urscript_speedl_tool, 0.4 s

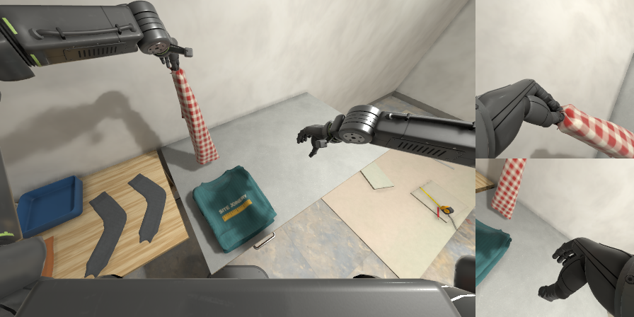R 239 418 375, 0 100 0, -31 0 95, 56, tips 12 5 104, 17 74 105, 3 73 105, -10 73 103, -23 75 92. L -207 228 567, -16 93 34, 2 34 -94, 0, tips 13 -30 105, 18 -42 105, 5 -41 106, -11 -38 102, -23 -40 91. Base. Head 0 52. Camera 1590, 0 79 61, 100 0 0

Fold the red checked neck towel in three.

speedl(in_tool([0.000, 0.000, 0.000, 0.00, 0.00, 0.00]), a=5) # right
rq_move(78) # right
set_thumb([0.000, 0.000, 0.000]) # right
set_index([0.000, 0.000, 0.000]) # right
set_middle([0.000, 0.000, 0.000]) # right
set_ring([0.000, 0.000, 0.000]) # right
set_little([0.000, 0.000, 0.000]) # right
speedl(in_tool([0.000, 0.000, 0.000, 0.00, 0.00, 0.00]), a=5) # left
rq_move(255) # left
set_thumb([0.000, 0.000, 0.000]) # left
set_index([0.000, 0.000, 0.000]) # left
set_middle([0.000, 0.000, 0.000]) # left
set_ring([0.000, 0.000, 0.000]) # left
set_little([0.000, 0.000, 0.000]) # left
set_base([0.000, 0.000, 0.000])
set_head([0.00, 0.00])
